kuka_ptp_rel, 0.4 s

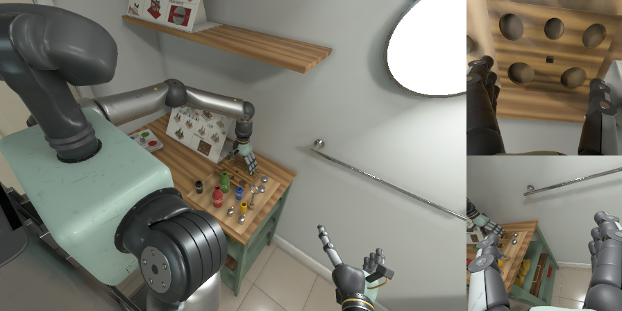R joints -30 25 68 125 -69 13 155, 409 -465 300, 91 35 -21, 30 -92 -25, 126, tips 0 -75 145, 23 74 147, 0 74 147, -23 74 147. L joints 88 5 -111 55 -71 10 57, 631 61 84, 0 0 -100, -8 100 0, 126, tips 0 76 145, 23 -74 146, 0 -74 147, -23 -74 146. Torso joints 788. Base. Camera 4 -382 851, 58 45 -68, 64 -76 4

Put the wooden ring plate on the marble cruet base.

R: PTP_REL {A1 0.01, A2 -0.03, A3 -0.02, A4 0.14, A5 0.01, A6 -0.09, A7 0.07}
L: PTP_REL {A1 -1.21, A2 -5.58, A3 -1.41, A4 -8.51, A5 -0.05, A6 2.58, A7 -1.94}
L: GRIP(125.9)
